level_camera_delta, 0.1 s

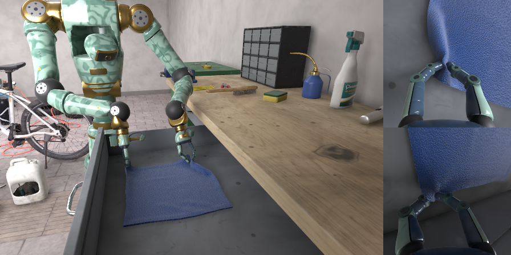R -197 373 654, 18 88 -43, 34 -47 -82, 1, tips 0 -23 96, 0 -11 91. L -9 379 704, 26 87 -43, -85 0 -53, 2, tips 0 3 97, 0 -10 97. Camera 1152, 0 35 94, 100 0 0

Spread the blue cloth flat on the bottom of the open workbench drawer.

R496511515502501501499t500511497i500494496 L496513516501501501498t500487493i500519491
